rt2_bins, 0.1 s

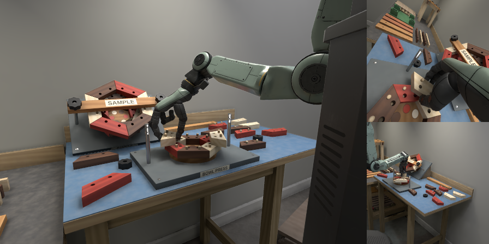R 302 414 86, 0 0 -100, -14 99 0, 38, tips 20 27 148, 31 84 150, 8 84 149, -13 52 68. Base. Camera -355 251 281, 96 17 -22, 17 -99 -1

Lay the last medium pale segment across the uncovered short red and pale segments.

0 128 128 127 128 128 128 203 128 128 128 128 128 128 128 128 128 128 128 128 128 128 128
